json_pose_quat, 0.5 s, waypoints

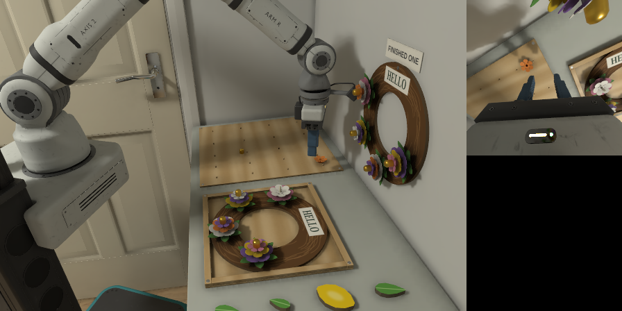R 309 -564 69, -1 0 -100, -100 -4 1, 39. Base. Camera -473 -663 499, 81 33 -50, 33 -94 -8
{"arm": {"position": [0.309, -0.564, 0.069], "rotation": [0.005, 0.720, -0.694, -0.002], "gripper": 0.039}, "base": [0.000, 0.000, 0.000]}

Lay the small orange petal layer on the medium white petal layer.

{"arm": {"position": [0.353, -0.577, 0.040], "rotation": [0.005, 0.738, -0.675, 0.002]}}
